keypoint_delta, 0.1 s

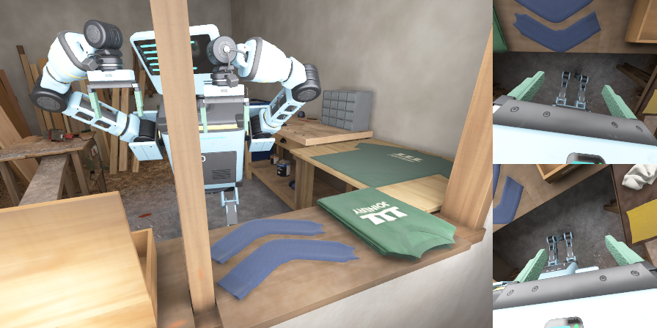R -385 91 738, 0 100 0, -99 0 -14, 110. L -65 139 718, 0 100 0, -99 0 -14, 110. Base. Camera 477, -1 34 94, 100 3 0

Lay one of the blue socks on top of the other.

R501500500 L501500500499500501499500501 B505528500
